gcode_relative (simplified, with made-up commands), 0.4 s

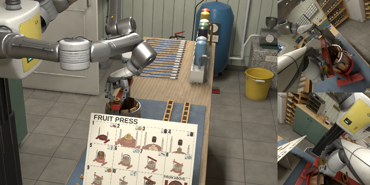R 538 -122 289, 0 0 -100, -100 4 0, 21, tips 15 32 134, 26 69 136, 7 70 135, -11 46 60. L 536 122 288, 13 1 -99, -21 98 -1, 19, tips 16 -33 134, 27 -69 135, 6 -67 134, -11 -46 61. Base. Camera 898 -1660 1110, -15 88 -45, 98 18 2

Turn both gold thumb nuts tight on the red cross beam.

T1 G91 G1 X-0.5 Y-0.8 Z-0.3 A0.2 B-0.2 C-6.4 S6.2
T1 M100 (thumb) 0.0 -2.2 0.6
T1 M100 (index) 0.1 1.3 0.0
T2 G91 G1 X1.9 Y-0.4 Z0.5 A2.0 B-0.1 C-13.6 S4.4
